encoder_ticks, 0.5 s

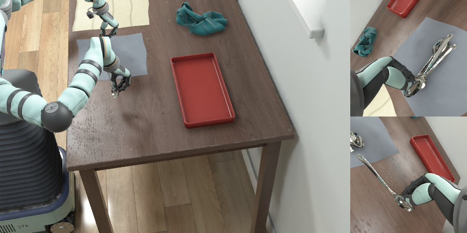R joints 90 65 -58 109 112 -104 85, 539 -167 78, -32 -6 -94, 93 19 -33, 0, tips 12 34 104, 18 44 105, 4 45 105. L joints 87 64 -55 111 116 -112 98, 519 169 65, -40 2 -91, -91 6 40, 0, tips 13 -33 104, 17 -43 105, 3 -43 104. Torso joints 122. Base. Camera 581 -1406 1192, 9 68 -72, 98 -17 -5
3074,2793,1392,3290,3326,861,3017,0,12,34,104,18,44,105,4,45,105,3037,2779,1420,3309,3373,771,3159,0,13,-33,104,17,-43,105,3,-43,104,122,0,0,2048

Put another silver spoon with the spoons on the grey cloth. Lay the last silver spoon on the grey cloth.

3091,2783,1373,3287,3334,846,3065,0,15,53,95,17,33,100,4,37,101,3037,2793,1413,3310,3390,767,3169,0,14,-51,96,16,-30,99,4,-38,101,122,0,0,2048
